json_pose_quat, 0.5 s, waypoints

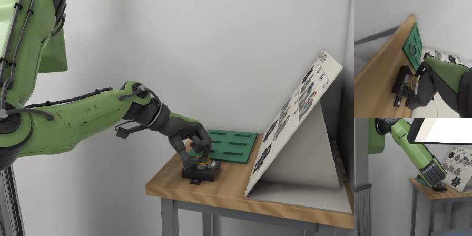R 381 -332 30, 34 -56 -75, 85 52 0, 23, tips 16 20 106, 17 73 107, 6 43 72, -10 40 64. Base. Camera 58 -939 331, 38 89 -27, 92 -40 -3
{"arm": {"position": [0.381, -0.332, 0.030], "rotation": [0.308, 0.456, 0.817, -0.174], "gripper": 0.023, "thumb": [0.016, 0.020, 0.106], "index": [0.017, 0.073, 0.107], "middle": [0.006, 0.043, 0.072], "ring": [-0.010, 0.040, 0.064]}, "base": [0.000, 0.000, 0.000]}

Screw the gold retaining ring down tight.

{"arm": {"position": [0.379, -0.333, 0.029], "rotation": [0.235, 0.583, 0.757, -0.179], "gripper": 0.007, "thumb": [0.017, 0.026, 0.104], "index": [0.018, 0.065, 0.105], "middle": [0.006, 0.044, 0.066], "ring": [-0.010, 0.041, 0.060]}}
